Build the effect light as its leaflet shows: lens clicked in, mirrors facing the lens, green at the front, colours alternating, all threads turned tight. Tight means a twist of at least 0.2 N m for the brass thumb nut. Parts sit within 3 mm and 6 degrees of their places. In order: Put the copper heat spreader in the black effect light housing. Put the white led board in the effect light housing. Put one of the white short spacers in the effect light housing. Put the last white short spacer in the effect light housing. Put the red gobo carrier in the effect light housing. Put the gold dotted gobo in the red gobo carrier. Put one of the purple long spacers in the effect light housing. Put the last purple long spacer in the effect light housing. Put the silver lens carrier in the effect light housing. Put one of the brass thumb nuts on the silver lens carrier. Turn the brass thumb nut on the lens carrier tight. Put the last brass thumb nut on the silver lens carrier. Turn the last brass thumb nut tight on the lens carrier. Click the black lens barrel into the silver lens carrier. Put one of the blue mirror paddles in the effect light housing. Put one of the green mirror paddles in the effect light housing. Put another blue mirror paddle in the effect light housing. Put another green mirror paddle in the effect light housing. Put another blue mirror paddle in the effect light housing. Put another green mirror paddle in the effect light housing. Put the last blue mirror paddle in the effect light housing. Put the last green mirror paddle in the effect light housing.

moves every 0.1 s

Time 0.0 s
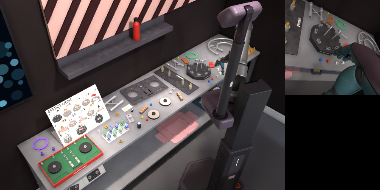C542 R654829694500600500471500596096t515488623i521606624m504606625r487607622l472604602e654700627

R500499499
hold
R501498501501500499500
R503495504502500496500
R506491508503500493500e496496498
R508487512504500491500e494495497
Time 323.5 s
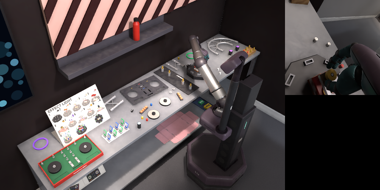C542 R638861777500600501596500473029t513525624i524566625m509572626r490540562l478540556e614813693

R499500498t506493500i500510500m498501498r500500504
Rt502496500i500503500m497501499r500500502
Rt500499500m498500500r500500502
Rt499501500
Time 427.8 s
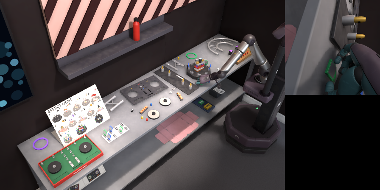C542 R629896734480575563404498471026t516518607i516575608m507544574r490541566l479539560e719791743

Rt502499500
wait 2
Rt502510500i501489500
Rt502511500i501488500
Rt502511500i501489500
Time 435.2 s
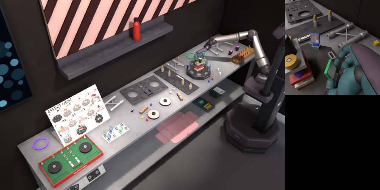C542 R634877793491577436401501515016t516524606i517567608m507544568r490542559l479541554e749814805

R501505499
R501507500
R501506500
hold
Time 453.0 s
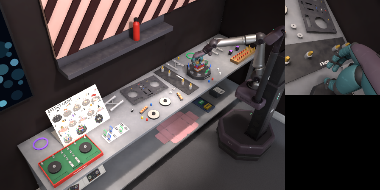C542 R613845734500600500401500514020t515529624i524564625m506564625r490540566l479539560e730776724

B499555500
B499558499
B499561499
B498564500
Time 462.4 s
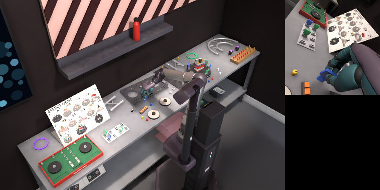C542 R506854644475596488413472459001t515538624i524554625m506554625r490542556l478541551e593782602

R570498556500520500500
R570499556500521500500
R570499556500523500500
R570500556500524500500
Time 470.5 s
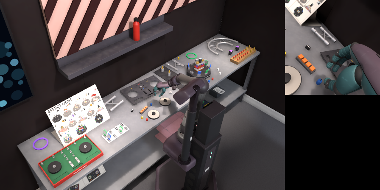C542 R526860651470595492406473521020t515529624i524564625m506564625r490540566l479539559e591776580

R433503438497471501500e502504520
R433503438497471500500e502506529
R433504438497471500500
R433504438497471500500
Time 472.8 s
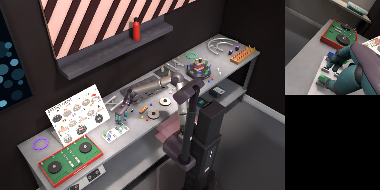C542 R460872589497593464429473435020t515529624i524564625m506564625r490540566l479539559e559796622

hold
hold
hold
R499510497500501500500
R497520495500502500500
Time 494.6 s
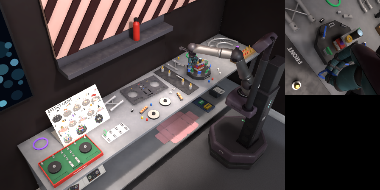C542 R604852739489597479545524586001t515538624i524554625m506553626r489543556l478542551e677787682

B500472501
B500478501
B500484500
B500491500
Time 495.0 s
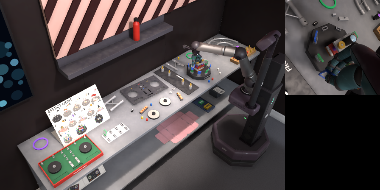C542 R611852745489597479544524586001t514537625i523554625m505553625r489543556l478542551e684787689

hold
hold
hold
hold
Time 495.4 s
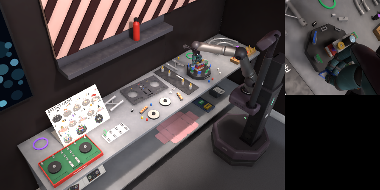C542 R611852745489597479544524586001t514537625i523554625m505553625r489543556l478542551e685787689

hold
R505490509500498500500
R510480519500496500500
R518469536501493500500
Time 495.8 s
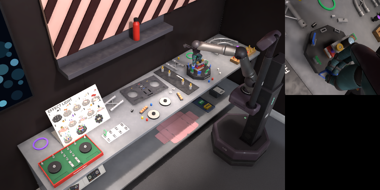C542 R612850748490597479543524587001t514537625i523554625m505553625r489543556l478542551e685786690

R524463551501491500500
R530464564501488500500
R534469573501486500500
R537482577502485500500
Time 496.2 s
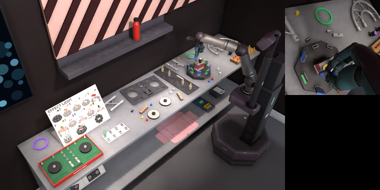C542 R620839765492597478533523592001t514537625i523554625m505553625r489543556l478542551e689784697

R537498578502485500500
R534521571502487500500
R530543561502489500500
R523561545502492500500
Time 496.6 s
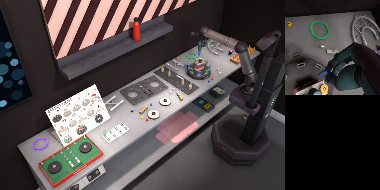C542 R630843788496598479519522596001t514537625i523554625m505553625r489543556l478542551e689784706

R516569530502494500500
R509564516
R505552507
R503534502
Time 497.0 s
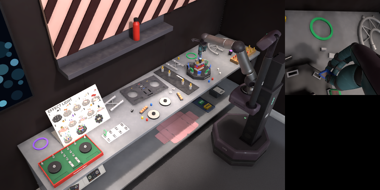C542 R634863796498598480514521597001t514537625i523554625m505553625r489543556l478542551e686786710

hold
hold
hold
hold
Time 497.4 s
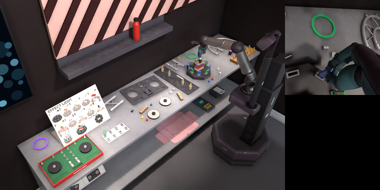C542 R634867796497598480514520597001t514537625i523554625m505553625r489543556l478542551e685787710

hold
R500501501497497501500
R499501502494494502500
R500502502494494502500
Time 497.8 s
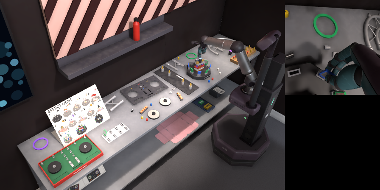C542 R634868797497597477510523597001t514537625i523554625m505553625r489543556l478542551e685787711

R501501502
R501502501
R502502500
R503504500
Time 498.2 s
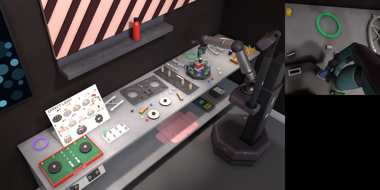C542 R634869797497597474508526596001t514537625i523554625m505553625r489543556l478542551e685787713

R503504500
R502505500
R502507500
R501509500
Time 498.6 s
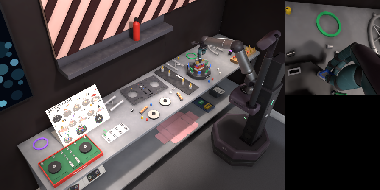C542 R634870797497597474508526596001t514537625i523554625m505553625r489543556l478542551e685787713

R501509500
R501506500
hold
hold
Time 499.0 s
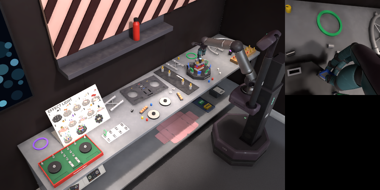C542 R634872797497597474508526596001t514537625i523554625m505553625r489543556l478542551e685788713

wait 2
Rt500511496i499495498m500493496
R501500500500501500500t500504499i500498499m500498499
Rt500499500i500501500m500501500
R501499500500500500500t500497500i500504500m500503500
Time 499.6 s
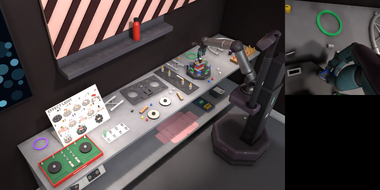C542 R634872797497597474508526596003t514536625i524554625m505553625r489543556l478542551e684788713

R502491502t500495500i500505500m500505500
R502480504500501500500t500492499i500510500m500512500r500498503l501498504
R502464501500506500500t500494499i500507500m500509500r500499503l500499503
R502453495499513500500t501497499m501505500r500498507l501498506
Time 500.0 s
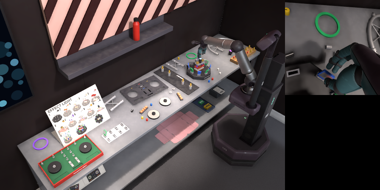C542 R635868798497597474510526596019t514529624i523563625m505564625r490542559l478541553e685787713

R501444487499520500500t501500500r500500504l500499503e502496486
R501441483499525500500r500500504l500500502
R501447483499525500500r500500502l500500502
R501457485499521500500r500500502
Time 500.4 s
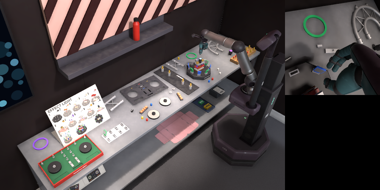C542 R634851793490596475531527591020t515529624i523564625m506564625r490541564l478540557e686786709

R501473490499514500500
Rr500500501l501500501
Rr500499501l501500501
hold
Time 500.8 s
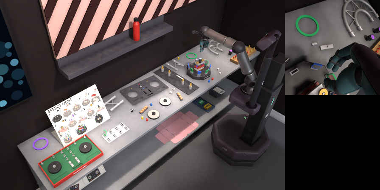C542 R634844791488596476542527586020t515529624i523564625m506564625r490541565l479540558e686786708

Rl500500501
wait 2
B500502500
B500506500
B499511500
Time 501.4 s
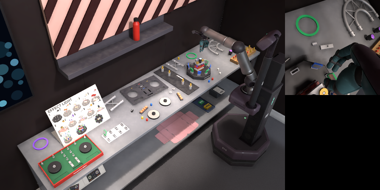C542 R634844791488596476542527586020t515529624i523564625m506564625r490540566l478540559e685786707

R501499499 B499515500
B499519500
B498523500
B498527500
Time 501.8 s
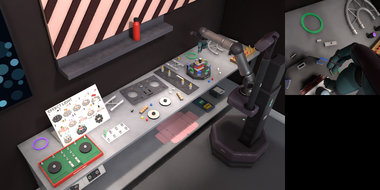C542 R628844785488596476542527586020t515529624i523564625m506564625r490540566l478540559e680786702

B498531500
B498535500
B497539500
B497543500
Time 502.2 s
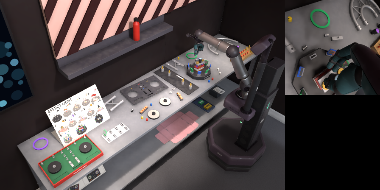C542 R618844774488596476542527586020t515529624i523564625m506564625r490540566l478540559e670786691

B497547500
B497550500
B497553500
B496556500
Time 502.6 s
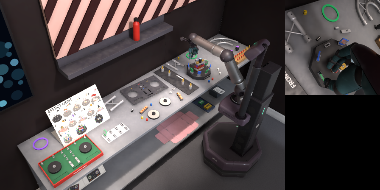C542 R603844759488596476542527586020t515529624i523564625m506564625r490540566l478540559e655786676

B496559500
B496561500
B496564500
B495566500
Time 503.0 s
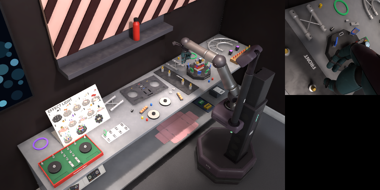C542 R585844741488596476542527586020t515529624i523564625m506564625r490540566l478540559e636786658

B495569499
B495570499
B496572500
B496574500
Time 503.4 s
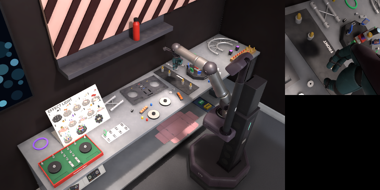C542 R564844719488596476542527586020t515529624i523564625m506564625r490540566l478540559e615786636

B495575500
B494576500
B495576500
B495577500
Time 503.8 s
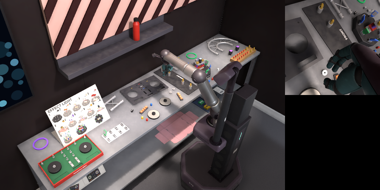C542 R541844696488596476542527586020t515529624i523564625m506564625r490540566l478540559e592786613

B495577500
B495577500
B495576500
B495576500
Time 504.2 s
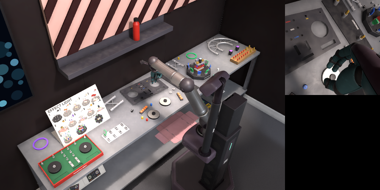C542 R517844673488596476542527586020t515529624i523564625m506564625r490540566l478540559e569786590

B495576500
B495575500
B495573500
B495572499
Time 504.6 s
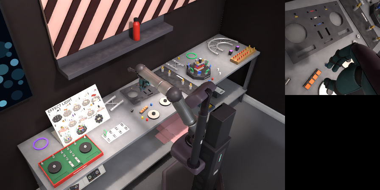C542 R495844650488596476542527586020t515529624i523564625m506564625r490540566l478540559e547786567

B495570499
B496568500
B496566500
B496564500
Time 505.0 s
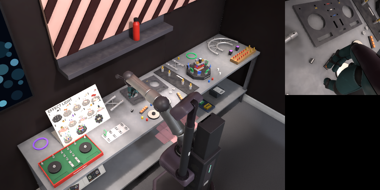C542 R474844630488596476543527586020t515529624i523564625m506564625r490540566l478540559e526786546

B496561500
B496558500
B496555500
B496553500
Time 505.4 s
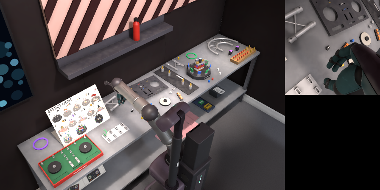C542 R457844612488596476543527586020t515529624i523564625m506564625r490540566l478540559e508786528

B497549500
B497546500
B497542500
B497538500
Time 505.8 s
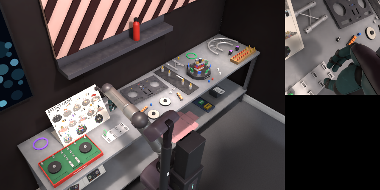C542 R442844597488596476543527586020t515529624i523564625m506564625r490540566l478540559e494786514

B498534500
B498531500
B498527500
B499522500
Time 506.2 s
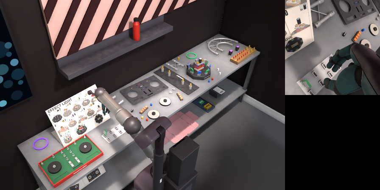C542 R433844588488596476543527586020t515529624i523564625m506564625r490540566l478540559e485786505

B499518500
B499514500
B499510500
B500505500
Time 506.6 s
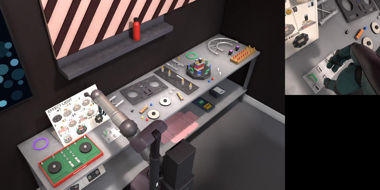C542 R428844583488596476543527586020t515529624i523564625m506564625r490540566l478540559e480786500

hold
hold
hold
hold
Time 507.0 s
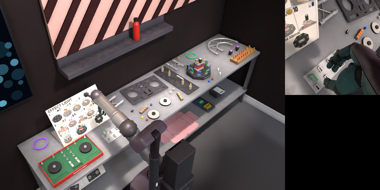C542 R428844583488596476543527586020t515529624i523564625m506564625r490540566l478540559e480786500

R503509498500505500500
R505520497500510500500
R508536495500516500500
R509548493500521500500
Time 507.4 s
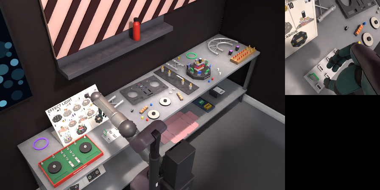C542 R429849582486596477550527582020t515529624i523564625m506564625r490540566l478540559e479786499

R510554492500523500500
R509555492500523500500
R508547494500518500500
R506537496500512500500
